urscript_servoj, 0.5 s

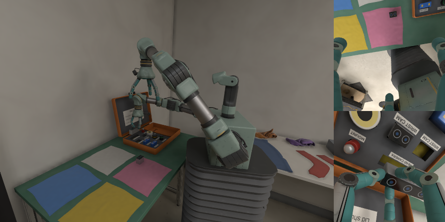R joints 93 37 -83 49 -129 118 81, 636 -364 124, 2 8 -100, 31 95 8, 24, tips 0 -16 145, 17 9 145, -21 13 146. L joints 142 0 -108 50 -95 143 -95, 453 0 465, 0 0 -100, 0 -100 0, 142, tips 0 82 147, 71 -41 147, -71 -41 147. Torso joints 330. Base. Camera 224 779 622, 14 -95 -28, -99 -16 4
servoj([1.6274, 0.6382, -1.4556, 0.8507, -2.2544, 2.0623, 1.4139]) # right
rq_move(212) # right
set_thumb([0.000, -0.016, 0.145]) # right
set_index([0.017, 0.009, 0.145]) # right
set_middle([-0.021, 0.013, 0.146]) # right
servoj([2.4730, -0.0036, -1.8923, 0.8765, -1.6601, 2.4936, -1.6558]) # left
rq_move(0) # left
set_thumb([0.000, 0.082, 0.147]) # left
set_index([0.071, -0.041, 0.147]) # left
set_middle([-0.071, -0.041, 0.147]) # left
set_torso([0.330])
set_base([0.000, 0.000, 0.0000])

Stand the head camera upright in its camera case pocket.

servoj([1.5558, 0.6205, -1.4282, 0.7920, -2.2484, 1.9806, 1.4489]) # right
rq_move(239) # right
set_thumb([0.001, -0.008, 0.141]) # right
set_index([-0.006, 0.003, 0.133]) # right
set_middle([0.004, 0.004, 0.133]) # right
servoj([2.4734, -0.0028, -1.8916, 0.8780, -1.6596, 2.4935, -1.6547]) # left
